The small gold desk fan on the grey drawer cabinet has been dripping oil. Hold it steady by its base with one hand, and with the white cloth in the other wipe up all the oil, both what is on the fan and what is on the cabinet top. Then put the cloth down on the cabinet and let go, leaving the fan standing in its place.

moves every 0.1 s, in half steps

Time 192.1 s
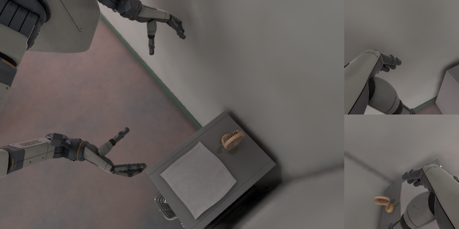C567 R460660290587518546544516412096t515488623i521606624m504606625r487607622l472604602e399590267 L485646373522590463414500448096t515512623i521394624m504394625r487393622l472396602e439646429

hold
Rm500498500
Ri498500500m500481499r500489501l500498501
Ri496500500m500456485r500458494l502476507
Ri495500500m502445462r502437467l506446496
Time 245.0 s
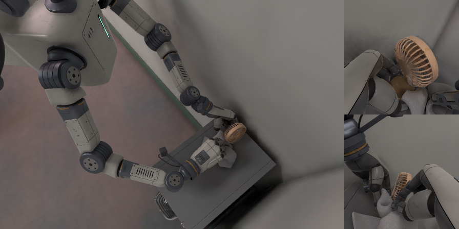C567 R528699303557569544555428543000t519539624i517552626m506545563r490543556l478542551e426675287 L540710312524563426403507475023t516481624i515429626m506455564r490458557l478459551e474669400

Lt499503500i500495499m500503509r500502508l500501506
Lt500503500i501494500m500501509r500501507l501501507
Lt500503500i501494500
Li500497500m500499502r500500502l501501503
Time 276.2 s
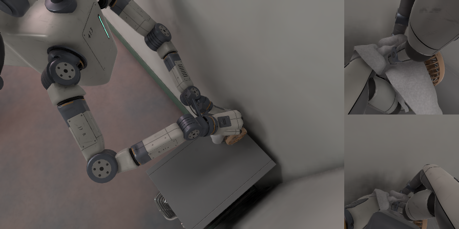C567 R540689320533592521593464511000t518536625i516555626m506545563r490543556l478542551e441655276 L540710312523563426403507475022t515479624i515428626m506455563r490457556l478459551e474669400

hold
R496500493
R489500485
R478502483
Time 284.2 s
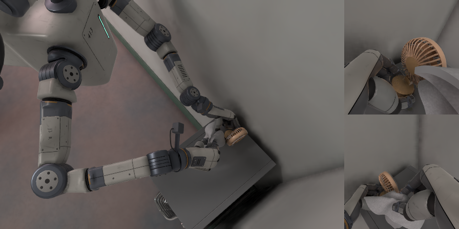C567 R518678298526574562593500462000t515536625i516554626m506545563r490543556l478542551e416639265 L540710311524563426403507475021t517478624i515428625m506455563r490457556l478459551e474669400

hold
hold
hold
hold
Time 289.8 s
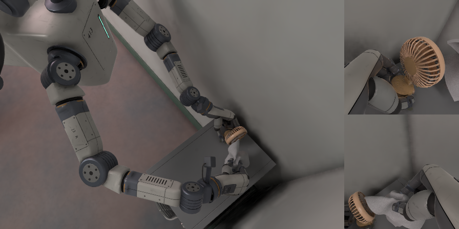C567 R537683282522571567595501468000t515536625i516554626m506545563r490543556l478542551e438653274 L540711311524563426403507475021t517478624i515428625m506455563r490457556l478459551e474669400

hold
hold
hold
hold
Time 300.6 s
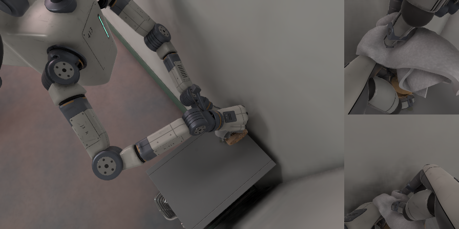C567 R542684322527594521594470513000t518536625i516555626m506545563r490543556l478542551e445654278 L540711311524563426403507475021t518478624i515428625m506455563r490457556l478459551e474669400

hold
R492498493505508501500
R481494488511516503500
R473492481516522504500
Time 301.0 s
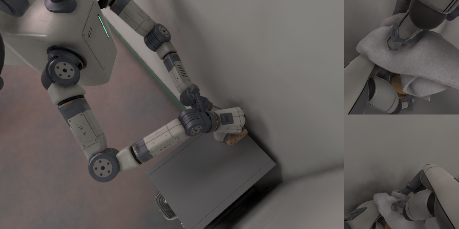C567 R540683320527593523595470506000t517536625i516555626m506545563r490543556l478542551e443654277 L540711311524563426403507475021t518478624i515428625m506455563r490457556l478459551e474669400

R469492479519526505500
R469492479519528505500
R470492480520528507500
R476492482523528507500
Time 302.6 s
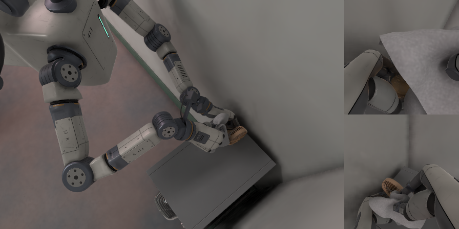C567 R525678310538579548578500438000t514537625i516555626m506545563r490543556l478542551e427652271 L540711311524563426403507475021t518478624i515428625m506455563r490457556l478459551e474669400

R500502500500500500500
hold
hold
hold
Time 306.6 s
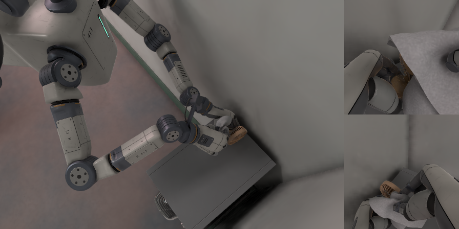C567 R529679309538579548578501438000t514537625i516555626m506545563r490543556l478542551e429653272 L540711311524563426403507475021t518478624i515428625m506455563r490457556l478459551e474669400

R545500534
R545502534
R541502531
R535502524
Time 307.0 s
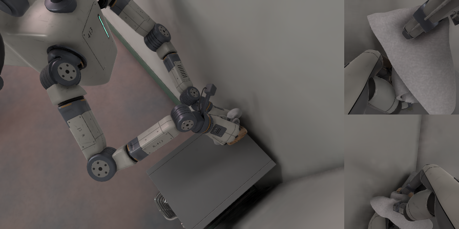C567 R539679316538579548578501438000t514537625i516555626m506545563r490543556l478542551e440659278 L540711311524563426403507475021t518478624i515428625m506455563r490457556l478459551e474669400

R529502518
R521502513
R511502507
hold
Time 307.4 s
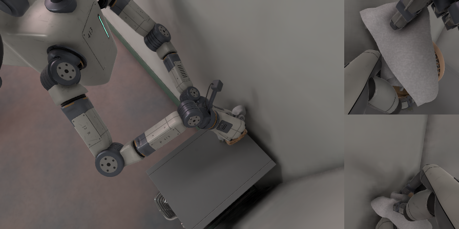C567 R542679318538579548578500438000t514537625i516555626m506545563r490543556l478542551e445660282 L540711311524563426403507475021t518478624i515428625m506455563r490457556l478459551e474669400

R500500500
hold
hold
hold
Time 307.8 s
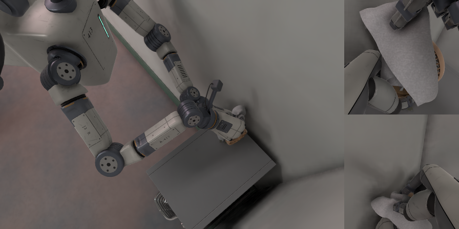C567 R542679318538579548578500438000t514537625i516555626m506545563r490543556l478542551e445660282 L540711311524563426403507475021t518478624i515428625m506455563r490457556l478459551e474669400

hold
R504504502494492497500
R507508505488484495500
R509512508483480494500
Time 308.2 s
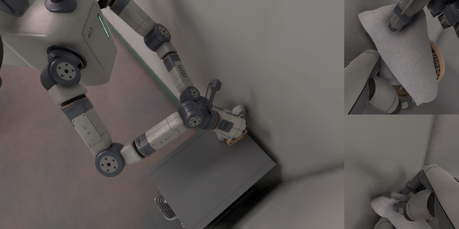C567 R543680319536581546583495444000t514536625i516555626m506545563r490543556l478542551e445660282 L540711311524563426403507475021t518478624i515428625m506455563r490457556l478459551e474669400

R511516510478476494500e507490496
R509518508478472494500
R506520506480472493500
R503522505482472492500
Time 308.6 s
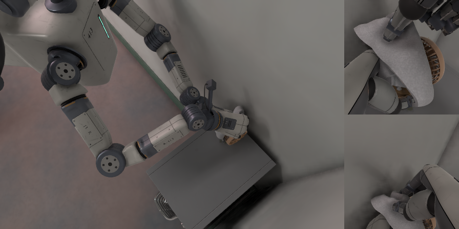C567 R545685321532586539592483464000t515536625i516555626m506545563r490543556l478542551e446658281 L540711311524563426403507475021t518478624i515428625m506455563r490457556l478459551e474669400

R499522503483474494500
R488512495489484497500
R479502491
R475496489
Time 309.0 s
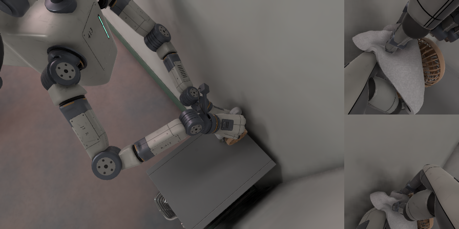C567 R542687320530588536594479475000t515536625i516555626m506545563r490543556l478542551e443657279 L540711311524563426403507475021t518478624i515428625m506455563r490457556l478459551e474669400

R476492486
R478492483
R484492484
R498492492
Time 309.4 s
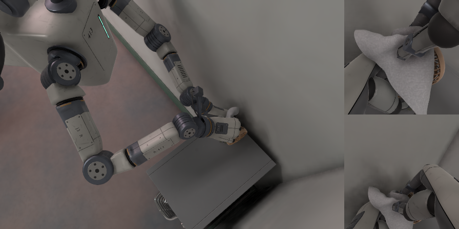C567 R537685316530588536594479474000t515536625i516555626m506545563r490543556l478542551e439655276 L540711311524563426403507475021t518478624i515428625m506455563r490457556l478459551e474669400

R512496500
R522500506
R526502508
R525508511
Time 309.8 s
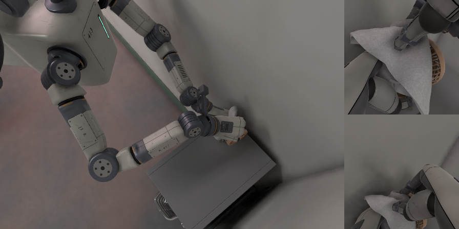C567 R541684318530588537594479474000t515536625i516555626m506545563r490543556l478542551e442656278 L540711311524563426403507475021t518478624i515428625m506455563r490457556l478459551e474669400

R522512515
R518514515
R513514514
R498512508
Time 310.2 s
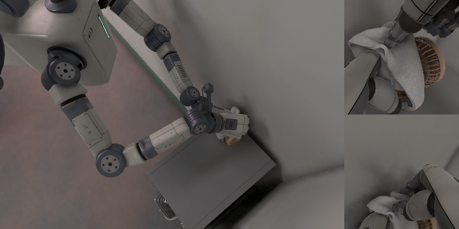C567 R545687321530588537594479474000t515536625i516555626m506545563r490543556l478542551e446658281 L540711311524563426403507475021t518478624i515428625m506455563r490457556l478459551e474669400

R483508503
R475504494
R475500489
R474498487
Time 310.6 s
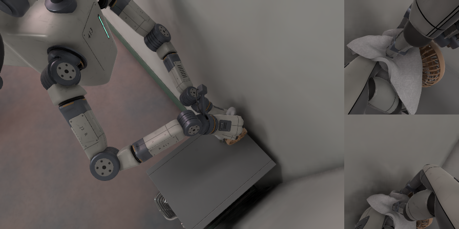C567 R541687320530588536594479474000t515536625i516555626m506545563r490543556l478542551e442658279 L540711311524563426403507475021t518478624i515428625m506455563r490457556l478459551e474669400

R476496486
R480496489
R482496489
R487498489
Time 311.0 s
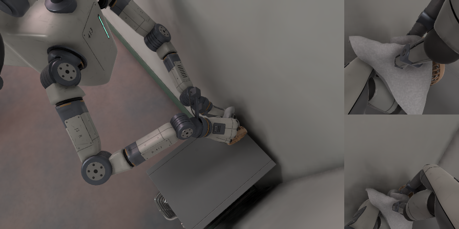C567 R536687317530588536594479474000t515536625i516555626m506545563r490543556l478542551e437656275 L540711311524563426403507475021t518478624i515428625m506455563r490457556l478459551e474669400

R491498492
hold
R499500498
hold
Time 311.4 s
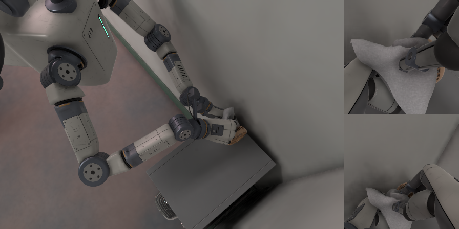C567 R534686316530588537594479474000t515536625i516555626m506545563r490543556l478542551e436655275 L540711311524563426403507475021t518478624i515428625m506455563r490457556l478459551e474669400

hold
hold
R488494491503498498500
R473488481510498497500
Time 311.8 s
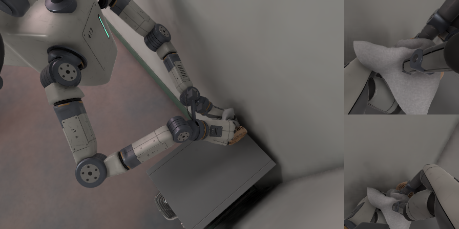C567 R532685315530587538594478475000t515536625i516555626m506545563r490543556l478542551e434654274 L540711311524563426403507475021t518478624i515428625m506455563r490457556l478459551e474669400

R461484469513498495500
R455482462514498492500
R455488454516494491500
R461496453514488492500
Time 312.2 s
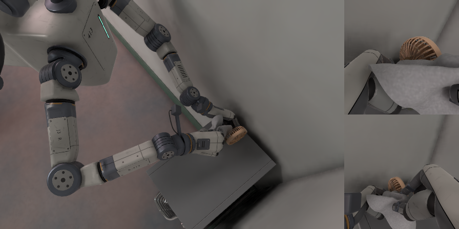C567 R524682308533581547594476475000t515536625i516555626m506545563r490543556l478542551e422645267 L540711311524563426403507475021t518478624i515428625m506455563r490457556l478459551e474669400

R470498457509490492500
R479496468508494493500
R482500473506496494500
R484502477506494494500
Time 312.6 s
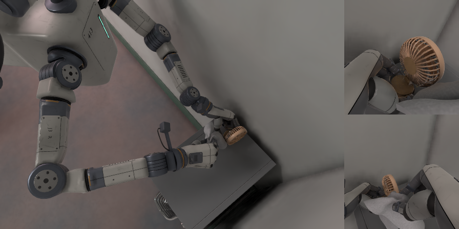C567 R518682299535576554594472479000t515536625i516555626m506545563r490543556l478542551e415637265 L540711311524563426403507475021t518478624i515428625m506455563r490457556l478459551e474669400

R486498480506494494500
R493498488
R498500497
hold
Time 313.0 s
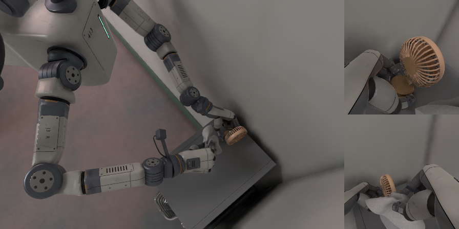C567 R517681297536574557593471480000t515536625i516555626m506545563r490543556l478542551e413636265 L540711311524563426403507475021t518478624i515428625m506455563r490457556l478459551e474669400

hold
hold
hold
hold
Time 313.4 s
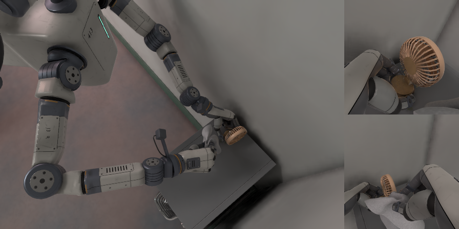C567 R517681297535574557593471480000t515536625i516555626m506545563r490543556l478542551e413636265 L540711311524563426403507475021t518478624i515428625m506455563r490457556l478459551e474669400

hold
hold
hold
hold
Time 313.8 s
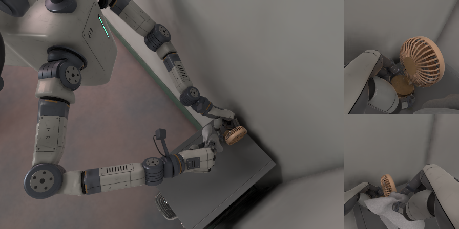C567 R517681297535574557593471480000t515536625i516555626m506545563r490543556l478542551e413636265 L540711311524563426403507475021t518478624i515428625m506455563r490457556l478459551e474669400

Ri509458474
hold
hold
hold
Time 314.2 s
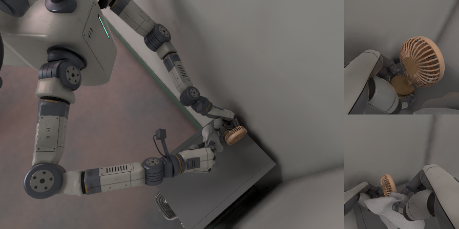C567 R517681297535574557593471480000t515536625i516555626m506545563r490543556l478542551e413636265 L540711311524563426403507475021t518478624i515428625m506455563r490457556l478459551e474669400

hold
hold
hold
hold
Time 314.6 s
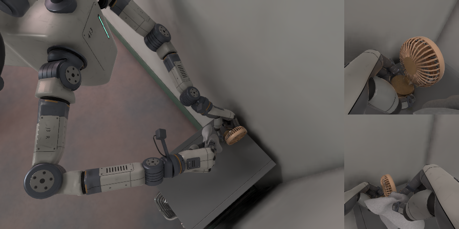C567 R517681297535574557593471480000t515536625i516555626m506545563r490543556l478542551e413636265 L540711311524563426403507475021t518478624i515428625m506455563r490457556l478459551e474669400

hold
hold
R505502497497494495500 L500504500
R509502495493488488500
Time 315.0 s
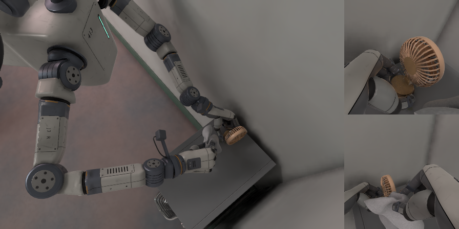C567 R517682297536574557593468483000t516536625i516555626m506545563r490543556l478542551e413638265 L540711311524563426403507475021t518478624i515428625m506455563r490457556l478459551e474669400

R509504492490482483500 L499502503
R512504488489478477500 L499502505
R512504488488478475500 L499502505
R512504488486478476500 L498502508
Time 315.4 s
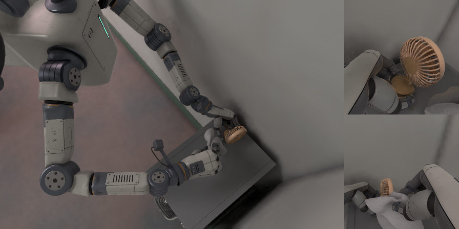C567 R520682295539573556589454499000t516537625i516555627m506545563r490543556l478542551e414650268 L540711312524563426403507475021t518478624i515428625m506455563r490457556l478459551e474669401

R511506491486478476500 L496502509
R511506496486478476500 L494502510
R511508498484478477500 L495502512
R510506501484478477500 L495502512
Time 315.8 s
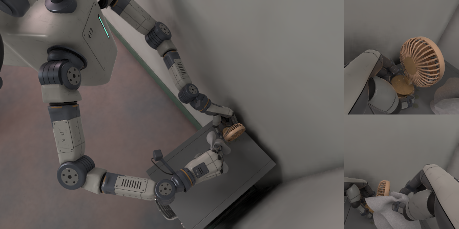C567 R522684294543572554576438521000t516537625i516555627m506545563r490543556l478542551e419660273 L538711315524563426403507475021t518478624i515428625m506455563r490457556l478459551e474671404

R507508505482478478500e531516514 L497502511
R507508505482478478500 L496502509e493508508
R507508505482478478500 L498502508e492510507
R508512502483480480500 L499504505
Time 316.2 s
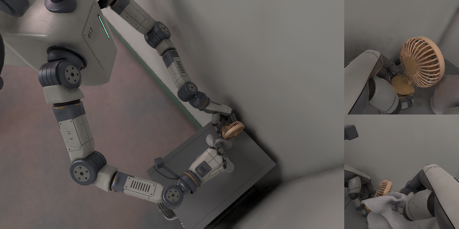C567 R524685294546571552559431541000t517537625i516555627m506545563r490543556l478542551e426663277 L538711316524563426403507475021t518478624i515428625m506455563r490457556l478459551e473672406

R501524495487482482500
R492538486491488489500
R482552478494494494500
R478560474
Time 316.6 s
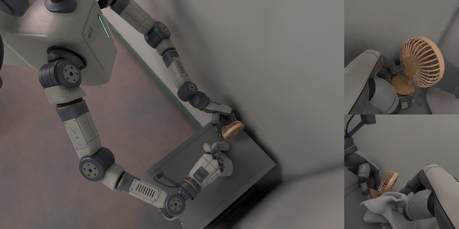C567 R522695291548571552551429550000t517537625i516555627m506545563r490543556l478542551e431666280 L538711317524563426403507475021t518478624i515428625m506455563r490457556l478459551e473673406

R479558473
R482552478
R485542483
R488530488
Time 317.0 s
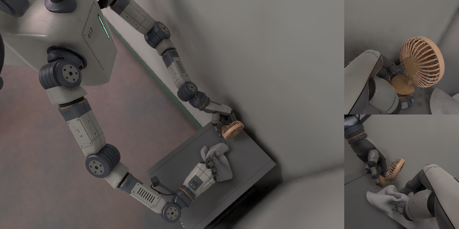C567 R518705286548571552550429549000t517537625i516555627m506545563r490543556l478542551e435667283 L538711317524563426403507475021t518478624i515428625m506455563r490457556l478459551e473673406

R493516492
R499506498
hold
hold
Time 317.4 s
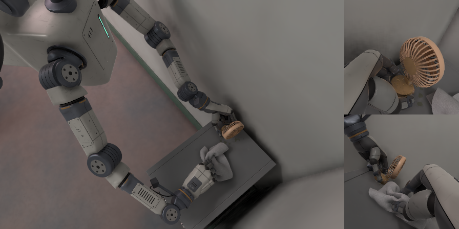C567 R518706286548571552551429550000t517537625i516555627m506545563r490543556l478542551e436667283 L538711317524563426403507475021t518478624i515428625m506455563r490457556l478459551e473673406

hold
hold
R496502505
R492504509
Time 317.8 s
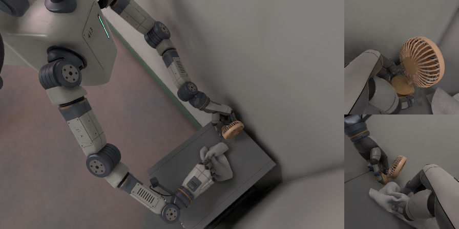C567 R517707286548571552551430550000t517537625i516555627m506545563r490543556l478542551e435667283 L538711317524563426403507475021t518478624i515428625m506455563r490457556l478459551e473673406

R487504514
R488504519
R490502522
R494500522
